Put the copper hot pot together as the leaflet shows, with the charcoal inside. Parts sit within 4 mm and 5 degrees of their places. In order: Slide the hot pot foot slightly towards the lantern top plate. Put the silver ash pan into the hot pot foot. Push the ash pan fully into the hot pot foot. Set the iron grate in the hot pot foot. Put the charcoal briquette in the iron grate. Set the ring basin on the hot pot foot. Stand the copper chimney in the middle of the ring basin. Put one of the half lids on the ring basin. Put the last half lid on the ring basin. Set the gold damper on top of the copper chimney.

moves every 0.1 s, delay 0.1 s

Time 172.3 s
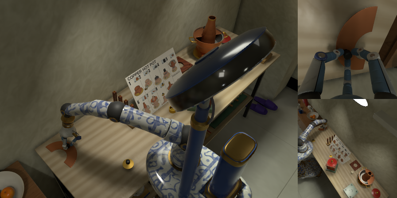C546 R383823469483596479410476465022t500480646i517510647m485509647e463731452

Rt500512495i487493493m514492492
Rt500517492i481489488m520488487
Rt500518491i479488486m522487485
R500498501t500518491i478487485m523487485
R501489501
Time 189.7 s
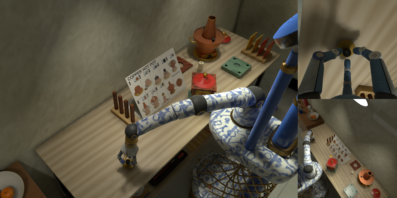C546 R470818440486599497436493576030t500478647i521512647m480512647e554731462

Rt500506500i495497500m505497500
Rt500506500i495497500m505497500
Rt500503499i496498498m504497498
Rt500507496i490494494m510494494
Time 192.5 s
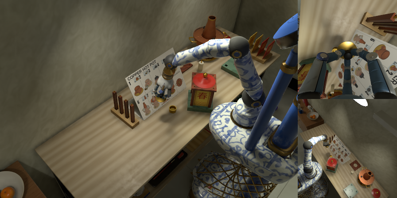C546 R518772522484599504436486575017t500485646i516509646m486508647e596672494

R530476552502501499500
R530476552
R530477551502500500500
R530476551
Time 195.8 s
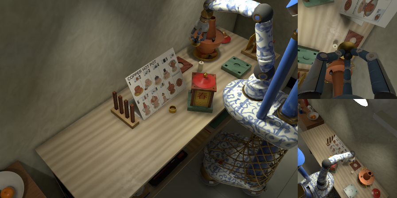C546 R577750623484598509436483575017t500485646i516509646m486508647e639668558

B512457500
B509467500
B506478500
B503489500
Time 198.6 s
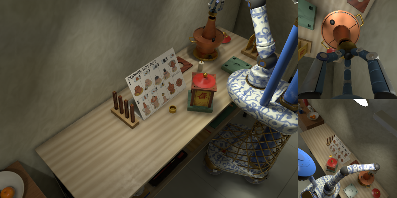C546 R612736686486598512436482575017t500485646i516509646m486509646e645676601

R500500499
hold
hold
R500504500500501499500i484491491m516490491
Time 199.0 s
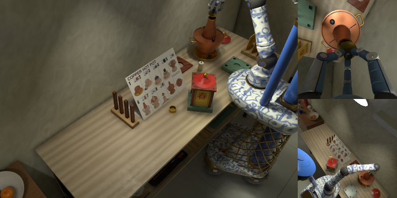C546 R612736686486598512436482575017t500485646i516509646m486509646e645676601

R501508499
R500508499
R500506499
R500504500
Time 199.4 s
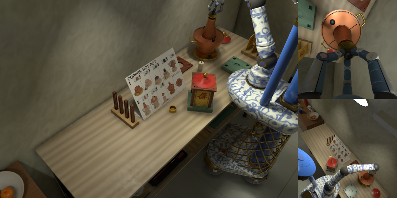C546 R612739686487598512436482575017t500485646i516509646m486509647e645676600

R500503500
R501502499
R501501497
R501501497
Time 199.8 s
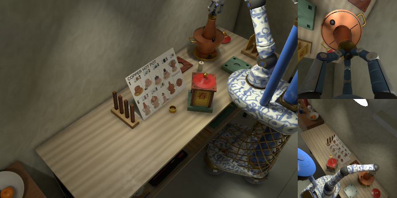C546 R612740686487598512436482575017t500485646i516509646m486509647e645676600

R500501497
R500502498
R500502499
R500503501498500499500
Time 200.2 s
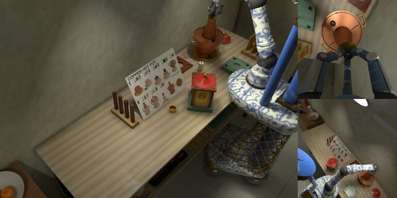C546 R612741685487598512436482575017t500485646i516509646m486509647e645675599

R500503503495500499500
R500503505493500499500
R499503505492500499500
R499503504492500498500
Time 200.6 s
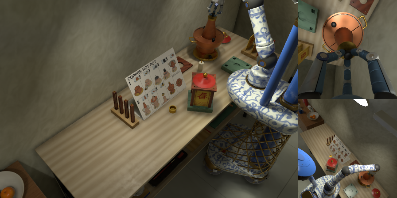C546 R612742686488599507436487576017t500485646i516509646m486509647e644678603

R499503503493500499500
hold
hold
R501500500
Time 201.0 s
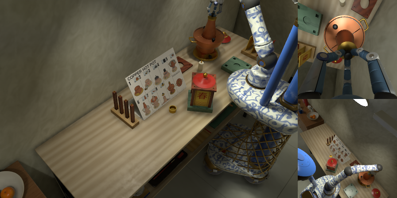C546 R612743687490599497436495577017t500485646i516509646m486509647e642683610

hold
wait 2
Rt500506497i492495496m509495496
R500499500t500500501i499500500m501500500
Rt500499500i501500500m499500500
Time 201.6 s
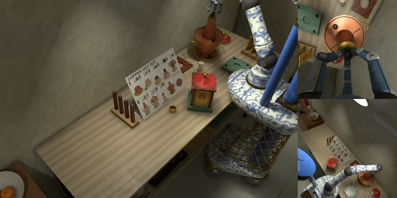C546 R612743687489599498436495577018t500485646i516509646m486509647e642683610

R500498500t500499500i501501500m499501500
R501492500t500498499i501501499m498501499
R502484499t500498499i502501499m498501499
R507474493t500491500i507504500m493504500
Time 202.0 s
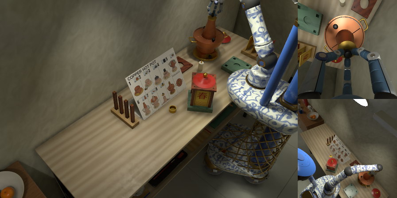C546 R612741687490599497436495577023t500482646i518510646m484510647e642683610

R511468484t500486500i511507500m489507500
R517470471t500483500i514508500m485508500
R521477460t500488500i509505500m489506500
R522484458
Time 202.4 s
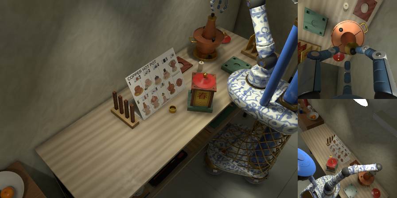C546 R618729678489599498436495577052t500466646i530517646m471517647e646677604

R519488462
R514492472499500499500
R509495481
R504497491
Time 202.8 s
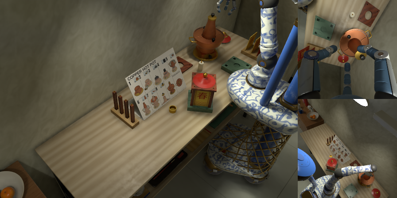C546 R625724664489599498436495577059t500462647i532518646m467519647e656668588

hold
hold
hold
hold
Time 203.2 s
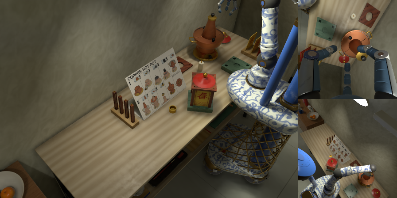C546 R625724662490599498436495577059t500462647i532518646m467519647e657668587

hold
hold
hold
hold
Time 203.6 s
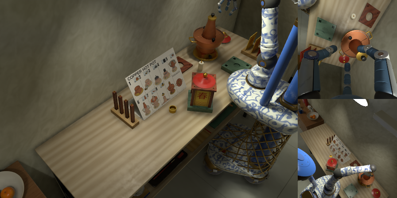C546 R625724662490599497436496577059t500462647i532518646m467519647e657668587

hold
hold
hold
hold
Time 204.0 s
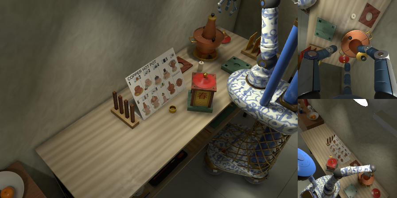C546 R625724662490599497436496577059t500462647i532518646m467519647e657668587

done
